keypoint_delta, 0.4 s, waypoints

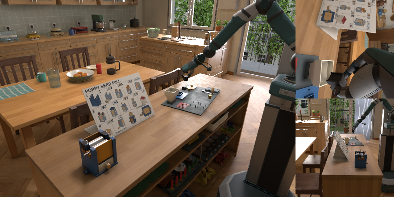R 260 447 1338, -1 83 56, -99 7 -12, 8, tips 16 32 124, 15 65 125, 7 44 63. Base. Camera 1474, 0 42 91, 100 -1 0

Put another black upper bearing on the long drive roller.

R433501364458501499476500491t501510497i502490497m500500500
